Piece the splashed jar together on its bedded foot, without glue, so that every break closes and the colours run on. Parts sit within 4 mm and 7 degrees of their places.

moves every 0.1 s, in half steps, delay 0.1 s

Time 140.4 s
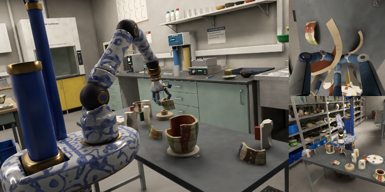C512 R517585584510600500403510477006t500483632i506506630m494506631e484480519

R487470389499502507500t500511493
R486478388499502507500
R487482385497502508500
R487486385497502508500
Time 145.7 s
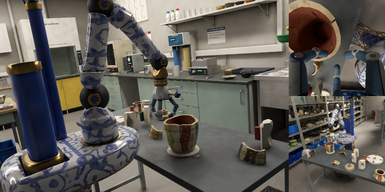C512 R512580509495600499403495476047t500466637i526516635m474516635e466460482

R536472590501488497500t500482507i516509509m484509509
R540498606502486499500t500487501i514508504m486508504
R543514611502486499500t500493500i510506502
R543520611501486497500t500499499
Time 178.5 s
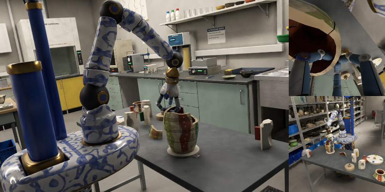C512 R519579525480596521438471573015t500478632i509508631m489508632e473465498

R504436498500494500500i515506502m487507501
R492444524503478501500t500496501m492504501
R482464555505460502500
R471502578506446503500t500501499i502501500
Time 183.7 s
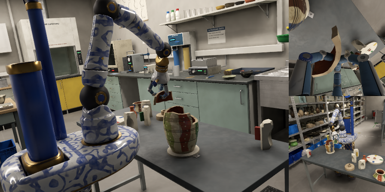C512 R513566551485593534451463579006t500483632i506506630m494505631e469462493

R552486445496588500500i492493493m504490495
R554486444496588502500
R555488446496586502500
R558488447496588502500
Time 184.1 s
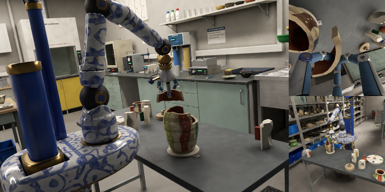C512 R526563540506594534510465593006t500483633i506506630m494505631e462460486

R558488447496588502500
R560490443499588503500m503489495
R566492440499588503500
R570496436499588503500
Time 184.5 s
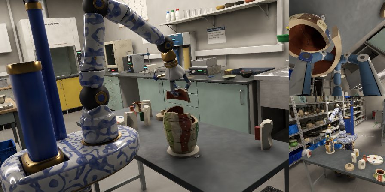C512 R539561527523595523566467568006t500483633i506506630m494505631e461459484

R570508436499586503500
R557538450499578503500
R540566468499566503500t500512491i493494493m502490496
R515572485498540501500
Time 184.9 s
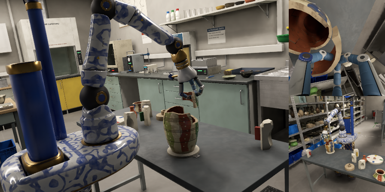C512 R553566515530595506594470518006t500483633i505505630m494505631e467461489

R497560495
R492534497
R497510499500500500500
hold
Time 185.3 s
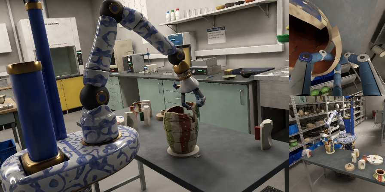C512 R553576513530595502595470507006t500483633i505506630m494505631e474464495

hold
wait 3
R498502501
R496504500499500498500
R493506499
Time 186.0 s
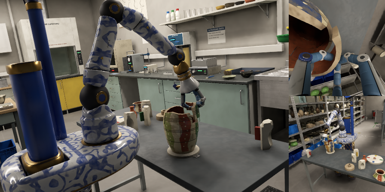C512 R553577513530595502595470507006t500483633i505506630m494505631e474464495

R491506500497498499500
R493506499496498497500
R493506499
R493506499499498498500
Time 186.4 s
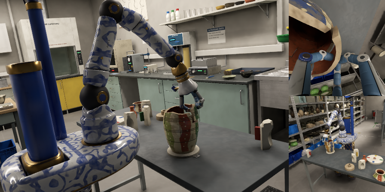C512 R552578513532595501595469508006t500483633i505506630m494505631e473464496

R493506499
R493506499
R493506499
R496506500
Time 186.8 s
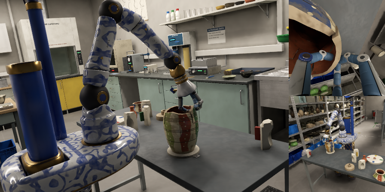C512 R550580513532595500594468509006t500483633i505506630m494505631e473464497

R497508499
R497508499
R500504500
R500502500
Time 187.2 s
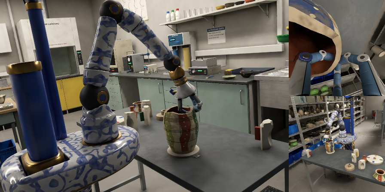C512 R549582513532595500594468509006t500483632i505506630m493505631e473465497

R500498500
hold
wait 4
Rt500508495i496496496m501494498
Rt500501499i499499499m500499500
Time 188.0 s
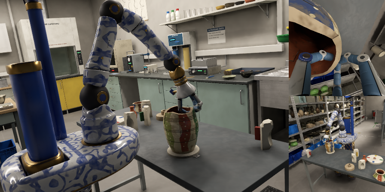C512 R549582513532595500594468509006t500483632i505506630m493505631e473465497

Rt500499500i501500500m499500500
Rt500498500i501501500m499501500
R498496501t500498500i502501500m498501500
R496490500t500498500i502501500m498501500
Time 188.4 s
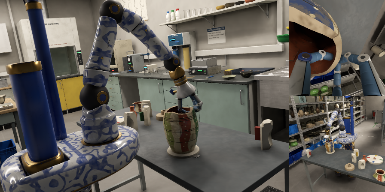C512 R549581513532595500594468509009t500481633i507506631m492506632e473465497

R493478499t500494499i510505500m491505500
R488466499t500489500i515507501m486507500
R488448499t500487503i518509503m483509502
R491434505t500487509i518509510m483509509
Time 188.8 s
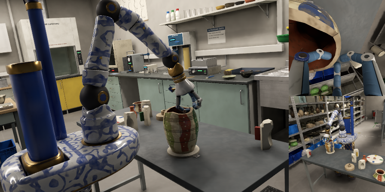C512 R548578513532595500594468509020t500477632i512509631m487509631e470463495

R503432528499498503500t500484513i516508514m484509514
R516442555499496507500t500482510i514507510m487507510
R526472584498496510500t500484504i516509506m484509506
R531498601499494512500t500485501i517509502m484509502
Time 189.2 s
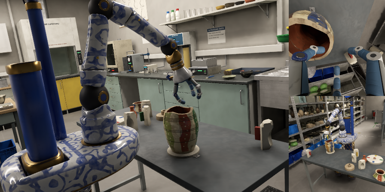C512 R548563519530595501595470510071t500454646i536521644m464521644e465461492

R532516608499494512500t500482500i517510501m483510501
R534522607501494511500t500488500i511506500
R533524605501492511500t500496500
R533526605501492511500
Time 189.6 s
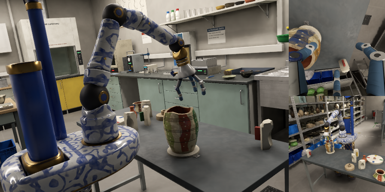C512 R555565541522598501597478514114t500433647i556532647m445532647e476469506

R533526605501492511500
R533526605501494511500
R533528605501494511500
R534530602500494509500
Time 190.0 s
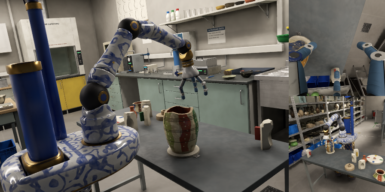C512 R561570564513599501597487520115t500434647i557533647m443533647e489483520

R533534596501494506500
R528538583501496506500
R518544551502498504500
R510546524501498502500
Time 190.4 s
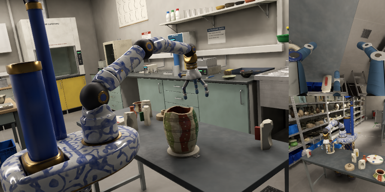C512 R567577584506600500597494524115t500434647i557533647m443533647e501508532

R504526507
hold
R500500500502500499500
hold
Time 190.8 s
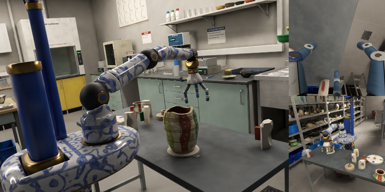C512 R568584587505600500597495525115t500434647i557533647m443533647e504516534

hold
R502500499
B500502500
B500506500
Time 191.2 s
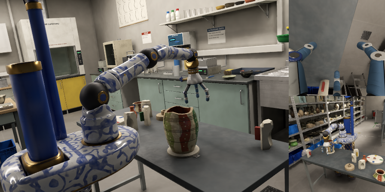C512 R568584587505600501597495525115t500434647i557533647m443533647e503515533

B500511500
B500515500
B500519500
B500523500
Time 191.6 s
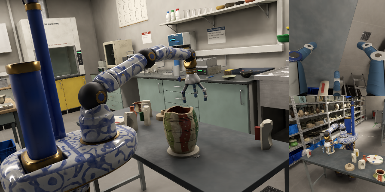C512 R565584592505600501597495525115t500434647i557533647m443533647e501515537

B500527500
B500530500
B500534500
B500538500
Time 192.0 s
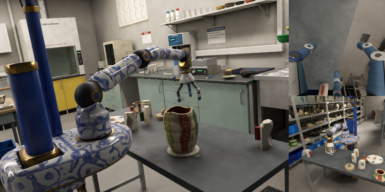C512 R559584602505600501597495525115t500434647i557533647m443533647e495515546

B499541500
B499544500
B500546500
B500549500
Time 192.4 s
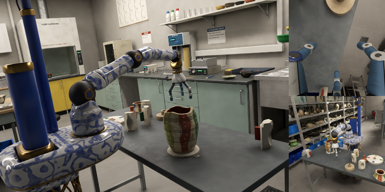C512 R548584616505600501597495525115t500434647i557533647m443533647e485515560

B500551500
B500553499
B500554499
B500556500
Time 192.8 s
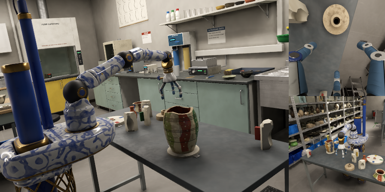C512 R536584635505600501597495524115t500434647i557533647m443533647e473515579

B500557500
B499557500
B499557500
B500557500
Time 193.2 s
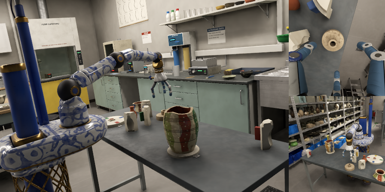C512 R524584653505600501597495524115t500434647i557533647m443533647e459515599

B500557500
B500556500
B500555500
B500554500
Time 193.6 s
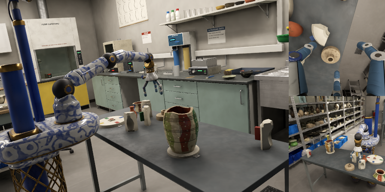C512 R509584676505600501597495524115t500434647i557533647m443533647e446515619

B499553500
B499550500
B500548500
B500545500
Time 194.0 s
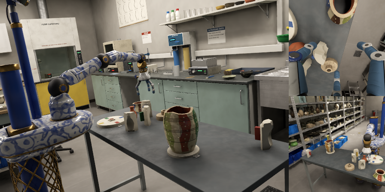C512 R497584692505600501597495524115t500434647i557533647m443533647e433515638

B500543499
B500539500
B500536500
B500532500
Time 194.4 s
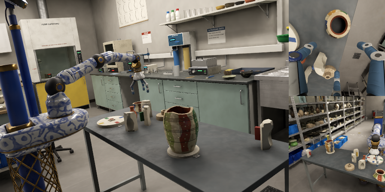C512 R486584709505600501597495524115t500434647i557533647m443533647e423515654

B500529500
B500526500
B500521500
B500517500
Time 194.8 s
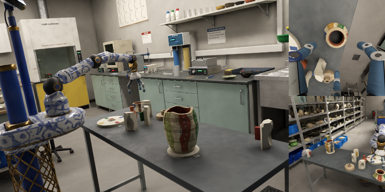C512 R480584719505600501597495524115t500434647i557533647m443533647e416515664

B500512500
B500508500
B500504500
hold
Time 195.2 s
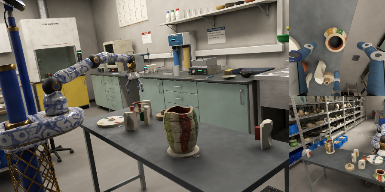C512 R477584723505600501597495524115t500434647i557533647m443533647e412515669

hold
R499520498
R501544497
R502564499
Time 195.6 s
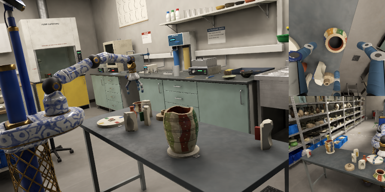C512 R477585723505600501597495524115t500434647i557533647m443533647e412515669

R502572499
R501566497
R501554497
R501530497
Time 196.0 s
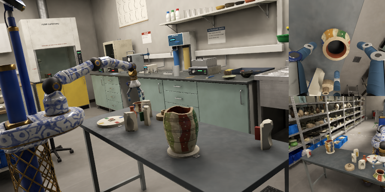C512 R477601722505600501597495524115t500434647i557533647m443533647e413520670

hold
hold
hold
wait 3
R498514501
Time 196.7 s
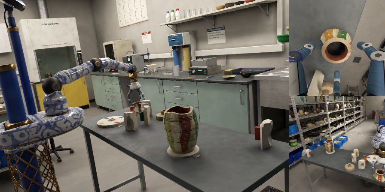C512 R477603722505600501597495524115t500434647i557533647m443533647e413521671

R498528501
R498534501
R500534500501500502500
R500530500
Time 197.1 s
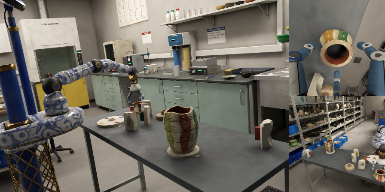C512 R477608722505600501597495524115t500434647i557533647m443533647e414524671

R500522500
R499512498
hold
hold
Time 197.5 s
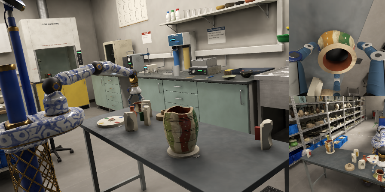C512 R477613722505600501597495524115t500434647i557533647m443533647e415527671

hold
Rt500506500i496498500m505497500
Rt500512500i491495500m510494500
Ri490494500m510494500
Rt500507500i490494500m510494500
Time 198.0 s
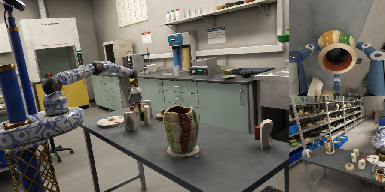C512 R477613722505600501597495524105t500441647i553531647m448530647e415527671

Ri490494500m510494500
Rt500503500i496498500m504497500
Rt500505500i499500500m504497500
Rt500508500i500501500m500501500
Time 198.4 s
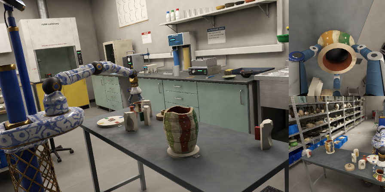C512 R477613722505600501597495524085t500448647i544525647m457524647e415527671

Rt500502499i492495499m508496499
Rt500513498i476486495m523487495
Rt500525494i463478487m536478487
Rt500529493i460478485m538479485
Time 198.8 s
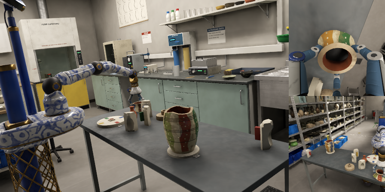C512 R477613722505600501597495524080t500450647i542523647m460523646e415527671

Rt500527494i462480486m536481486
Rt500525495i465481488m534482488
R500500500t500522495i467482489m532483489
Rt500521496i469483490m530484490
Rt500520496i470484491
R500486500t500519497i471484492m528485491
R500462500i471485492m528486492
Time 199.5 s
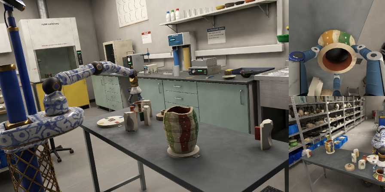C512 R477613722504600501597496524079t500451646i542524646m460522646e415527671

R500432500499504498500t500518497
R500406500500512500500
R501394486500522500500m527487492
R505394461500534500500t500517497i472485492m527488492
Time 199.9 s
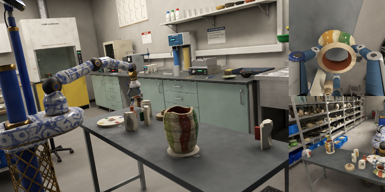C512 R477598722505600501598495518079t500451646i542523646m460522646e413521670

R507406433500544500500
R510428407500550500500
R511446392500554500500
R511458388501558502500
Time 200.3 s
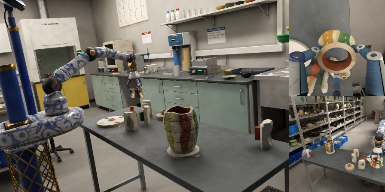C512 R479580706505600499599495485079t500451646i542523646m460522646e410502664

R512464385499560503500
R513466383498562501500
R513466380498564501500
R513468383500566500500
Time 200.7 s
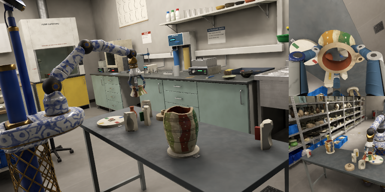C512 R482573681504600498582495443079t500451646i542523646m460522646e407489654

R513468383500566500500
R513468383498566501500i472486492m527489492
R513468383498566501500
R513468383498564501500
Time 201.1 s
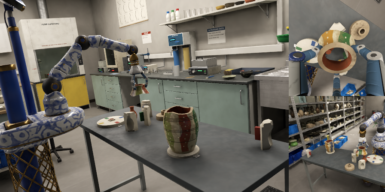C512 R484567659503600497550496413079t500451646i542523646m460522646e405483646

R513468383500562500500
R513468383500560500500
R513468383497558499500
R514468384497554499500
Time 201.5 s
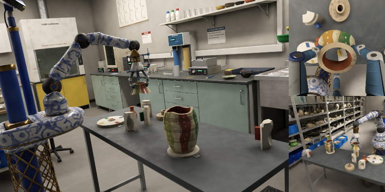C512 R487560630501600496499496400079t500451646i542523646m460522646e407480638

R513470387500548500500
R512470390500544500500
R510474404500536500500e524514472
R506480426497524499500i472487493e520512478
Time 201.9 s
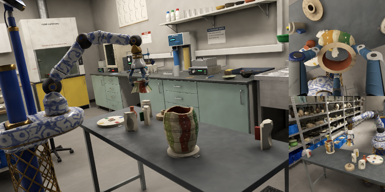C512 R490554609499600496467496406079t500451646i542523646m460522646e412481630

R505486454497514499500
R502492478
R500496496
hold
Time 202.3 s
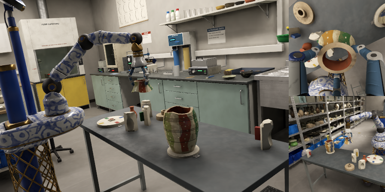C512 R491552598499600496456496410079t500452646i542524646m460522646e415483627

hold
Rt500516498i472487493m527490493 B500498500
B500492500
B500484500
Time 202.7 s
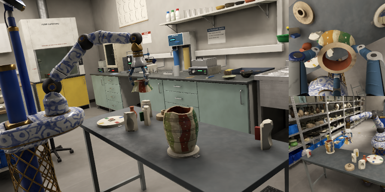C512 R491551598499600495456495410079t500452646i542524646m460523646e415483626

B500474500
B500466500
B500460500
B500454500
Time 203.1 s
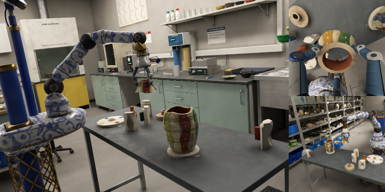C512 R498552588499600495456495410079t500452646i542524646m460523646e420483618

B500450500
B500447500
B500446500
B500447500
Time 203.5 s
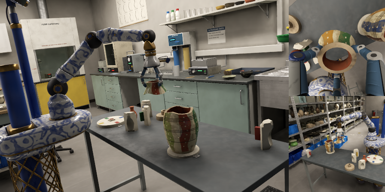C512 R508552572499600495456495410079t500452646i542524646m460523646e432483601

B499449500
B499452500
B500457500
B500462500
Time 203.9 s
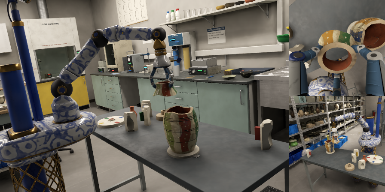C512 R522552551499600496456496410079t500452646i542524646m460523646e444483582

B500470500
B500478500
B500487499
hold
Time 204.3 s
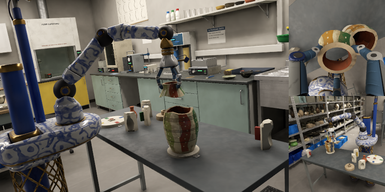C512 R528552541499600496456496410079t500452646i542524646m460523646e451483571

Ri472488493m527490492
hold
hold
hold
